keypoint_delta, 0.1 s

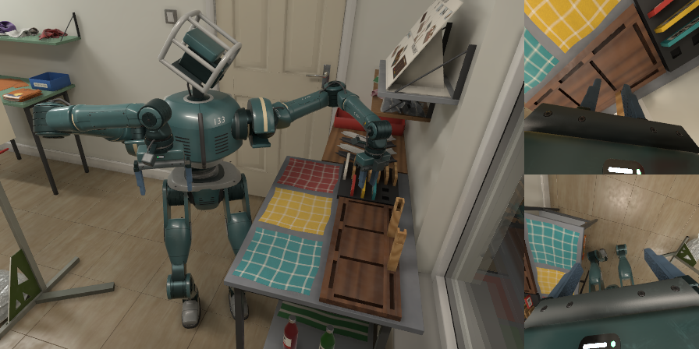R -246 528 785, 0 100 0, -98 0 -18, 110. L 385 677 1056, -1 100 3, 92 0 39, 38. Base. Camera 1629, 1 52 85, 100 -2 0

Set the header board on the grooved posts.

R500500500 L499502514502501491496500510 B500500500
